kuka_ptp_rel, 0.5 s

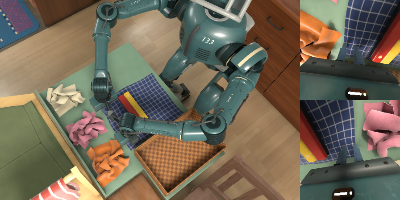R joints 93 14 -104 70 -82 79 -35, 542 -56 13, 0 1 -100, 100 -1 0, 20. L joints 97 23 -109 75 101 -76 -40, 543 125 13, 0 0 -100, -100 -1 0, 22. Torso joints 246. Base. Camera 734 437 1212, -28 -31 -91, -79 61 4

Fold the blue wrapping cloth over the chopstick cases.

R: PTP_REL {A1 0.14, A2 -0.04, A3 -0.13, A4 0.51, A5 -0.19, A6 0.07, A7 0.58}
R: GRIP(15.6)
L: PTP_REL {A1 0.12, A2 0.46, A3 0.00, A4 0.94, A5 -0.22, A6 0.25, A7 0.44}
L: GRIP(17.7)
